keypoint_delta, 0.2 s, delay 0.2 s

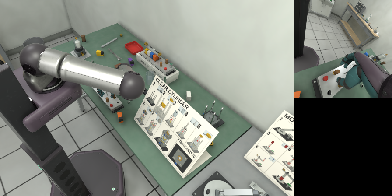R -234 928 840, -4 100 2, -97 -4 25, 42, tips 14 18 124, 24 76 125, 5 74 126, -10 41 61, -22 39 55. Base. Camera 1009, 0 75 66, 100 0 0

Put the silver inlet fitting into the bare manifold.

R541470533497499536511502461t501501500i500499501m500500500r500499505l500501503 B500500500
